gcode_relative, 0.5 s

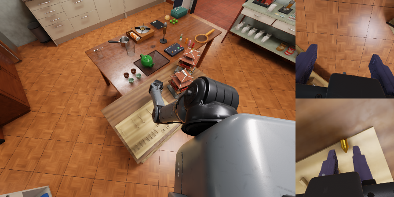R 204 -642 853, 5 -7 -100, -83 -55 0, 29. L 321 480 1068, 0 0 -100, 0 -100 0, 94. Base. Head -80 60. Camera 172 -65 1813, 9 -49 -87, -98 -18 0

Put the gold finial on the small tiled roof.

T1 G91 G1 X-0.3 Y-0.6 Z-22.4 A0.0 B0.0 C1.0 S29.0
